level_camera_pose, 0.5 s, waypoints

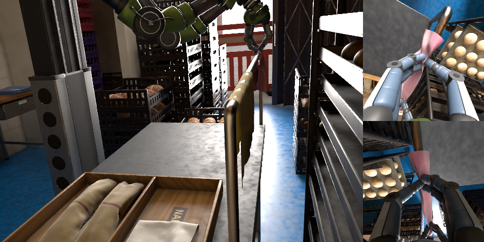R 269 91 1142, 0 100 -1, -95 1 32, 0, tips 0 -8 144, 12 3 146, -12 3 145. L 318 92 1310, 0 100 -1, 100 0 5, 0, tips 0 10 143, 12 -4 145, -12 -9 145. Base. Camera 470, -2 29 96, 100 8 0
R567523535500600499405501532000t500500500i500500500m500500500 L579523578500600499600500505000t500500500i500500500m500500500 B500500500

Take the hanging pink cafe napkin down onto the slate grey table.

R567519536500600499405501532001t500509496i500493497m500493497 L579519578500600499600500505000t500498499i500501500m500500499
